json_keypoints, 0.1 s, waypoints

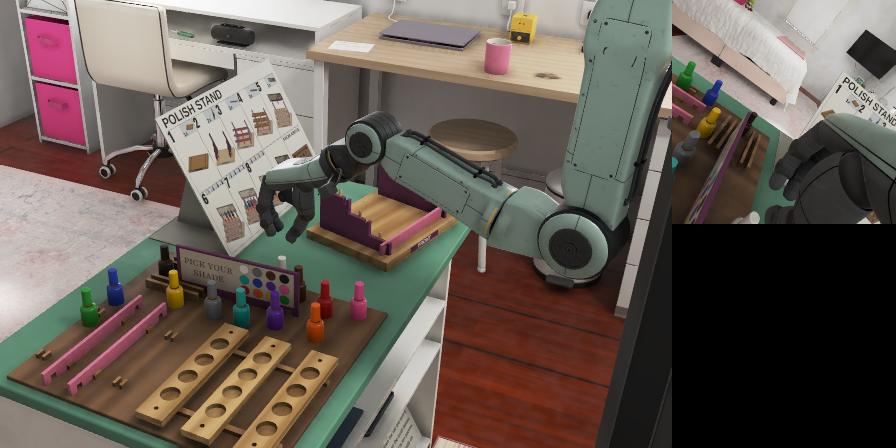R 484 -297 134, 13 -12 -98, 80 -57 18, 15, tips 20 39 148, 31 73 150, 9 74 150, -13 48 80. Base. Camera 480 900 803, -6 -87 -48, -100 6 2
{"arm": {"points": [468.6, -281.8, 251.9, 470.2, -286.5, 130.7, 498.5, -306.9, 137.0], "thumb": [19.6, 38.8, 148.3], "index": [31.1, 73.2, 149.6], "middle": [8.5, 73.5, 149.6], "ring": [-13.4, 48.2, 79.7]}, "base": [0.0, 0.0, 0.000]}

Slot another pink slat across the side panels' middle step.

{"arm": {"points": [563.0, -215.6, 244.5, 569.0, -220.9, 123.5, 598.2, -239.6, 130.9], "thumb": [19.2, 39.2, 148.3], "index": [31.1, 72.6, 149.6], "middle": [8.5, 73.0, 149.6], "ring": [-13.3, 48.2, 79.8]}}
